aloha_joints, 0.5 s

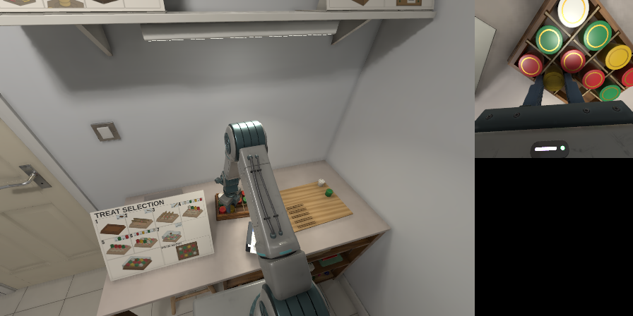R joints -2 53 1 104 -1 23 -35, 556 25 51, 0 0 -100, 63 -77 0, 34. Torso joints 595. Base. Head -14 40. Camera 6 129 856, 74 -19 -64, -24 -97 0
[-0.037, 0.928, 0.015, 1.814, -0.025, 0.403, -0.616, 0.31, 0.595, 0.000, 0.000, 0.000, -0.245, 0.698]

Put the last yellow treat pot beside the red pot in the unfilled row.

[-0.040, 0.929, 0.013, 1.816, -0.026, 0.397, -0.614, 0.44, 0.595, 0.000, 0.000, 0.000, -0.246, 0.698]
